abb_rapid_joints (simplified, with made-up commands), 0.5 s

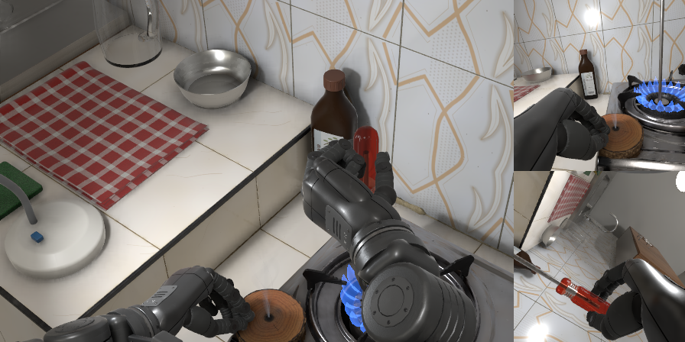R joints 86 5 -61 42 -68 22 44, 786 54 274, 98 20 -4, -20 98 -2, 17, tips 15 31 124, 23 63 125, 7 63 125, -10 43 56, -22 41 51. L joints 61 38 -65 85 14 -39 91, 690 167 31, 49 -42 -76, -87 -32 -38, 0, tips 14 -42 123, 22 -51 126, 4 -50 125, -13 -51 122, -28 -53 109. Torso joints 265. Base. Camera 250 -223 812, 58 45 -67, 57 -82 -6
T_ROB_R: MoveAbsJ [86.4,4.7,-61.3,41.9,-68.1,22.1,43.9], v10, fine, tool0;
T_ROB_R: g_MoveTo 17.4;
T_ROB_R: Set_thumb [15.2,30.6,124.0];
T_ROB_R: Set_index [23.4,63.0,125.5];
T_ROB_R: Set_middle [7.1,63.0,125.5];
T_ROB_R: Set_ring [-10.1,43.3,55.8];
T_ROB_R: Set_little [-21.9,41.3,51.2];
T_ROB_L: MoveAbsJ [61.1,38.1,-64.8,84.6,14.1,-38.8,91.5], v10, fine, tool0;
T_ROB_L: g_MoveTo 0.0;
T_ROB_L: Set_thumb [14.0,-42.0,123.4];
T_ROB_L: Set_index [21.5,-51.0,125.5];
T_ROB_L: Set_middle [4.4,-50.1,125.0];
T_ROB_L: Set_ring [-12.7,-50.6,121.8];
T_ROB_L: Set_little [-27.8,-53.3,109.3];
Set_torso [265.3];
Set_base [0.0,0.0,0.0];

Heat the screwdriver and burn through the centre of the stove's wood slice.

T_ROB_R: MoveAbsJ [86.5,4.7,-61.2,41.8,-68.0,22.2,43.8], v10, fine, tool0;
T_ROB_R: g_MoveTo 2.3;
T_ROB_R: Set_thumb [16.0,55.5,114.2];
T_ROB_R: Set_index [21.6,51.0,121.5];
T_ROB_R: Set_middle [6.2,50.9,120.4];
T_ROB_L: MoveAbsJ [60.9,37.9,-65.0,84.3,14.1,-38.7,91.5], v10, fine, tool0;
T_ROB_L: Set_thumb [14.3,-43.9,122.8];
T_ROB_L: Set_index [21.7,-48.8,124.6];
